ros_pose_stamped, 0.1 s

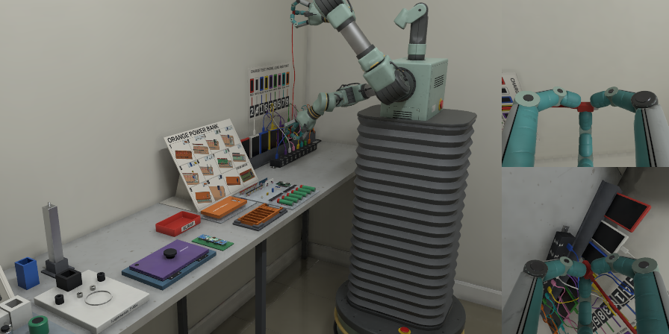R 545 25 179, 72 -2 -69, 69 -5 72, 13, tips 0 -8 133, 15 8 132, -16 9 133. L 545 32 705, 100 0 7, -6 50 86, 16, tips 0 16 132, 14 -7 132, -14 -8 131. Base. Camera -471 1924 679, 52 -80 -29, -84 -54 0
right_pose: {position: {x: 0.5450, y: 0.0254, z: 0.1786}, orientation: {x: 0.670, y: 0.629, z: 0.278, w: 0.278}}
right_gripper: {position: 0.0129}
right_thumb: {thumb_x: 0.0000, thumb_y: -0.0077, thumb_z: 0.1325}
right_index: {index_x: 0.0152, index_y: 0.0084, index_z: 0.1324}
right_middle: {middle_x: -0.0160, middle_y: 0.0087, middle_z: 0.1325}
left_pose: {position: {x: 0.5446, y: 0.0317, z: 0.7045}, orientation: {x: 0.342, y: 0.590, z: 0.366, w: 0.634}}
left_gripper: {position: 0.0155}
left_thumb: {thumb_x: 0.0000, thumb_y: 0.0160, thumb_z: 0.1317}
left_index: {index_x: 0.0139, index_y: -0.0074, index_z: 0.1315}
left_middle: {middle_x: -0.0137, middle_y: -0.0076, middle_z: 0.1314}
base: {forward: 0.0000, left: 0.0000, turn_left: 0.000}

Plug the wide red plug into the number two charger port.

right_pose: {position: {x: 0.5449, y: 0.0254, z: 0.1786}, orientation: {x: 0.670, y: 0.629, z: 0.278, w: 0.278}}
right_gripper: {position: 0.0085}
right_thumb: {thumb_x: 0.0000, thumb_y: -0.0033, thumb_z: 0.1305}
right_index: {index_x: 0.0106, index_y: 0.0058, index_z: 0.1298}
right_middle: {middle_x: -0.0114, middle_y: 0.0062, middle_z: 0.1299}
left_pose: {position: {x: 0.5446, y: 0.0316, z: 0.7046}, orientation: {x: 0.342, y: 0.590, z: 0.365, w: 0.634}}
left_gripper: {position: 0.0007}
left_thumb: {thumb_x: 0.0000, thumb_y: 0.0077, thumb_z: 0.1262}
left_index: {index_x: 0.0020, index_y: -0.0008, index_z: 0.1230}
left_middle: {middle_x: -0.0027, middle_y: -0.0007, middle_z: 0.1242}
base: {forward: -0.0001, left: 0.0002, turn_left: 0.000}
